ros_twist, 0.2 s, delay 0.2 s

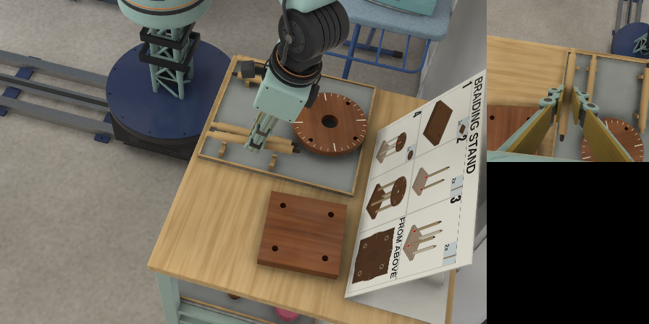R 612 458 101, 1 -23 -97, -100 -2 0, 16. Camera 1318 610 1092, -54 -14 -83, -29 96 3

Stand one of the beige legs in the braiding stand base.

twist: {linear: {x: 0.085, y: 0.076, z: 0.033}, angular: {x: 0.67, y: 0.03, z: 0.05}}
gripper: {position: 0.000}
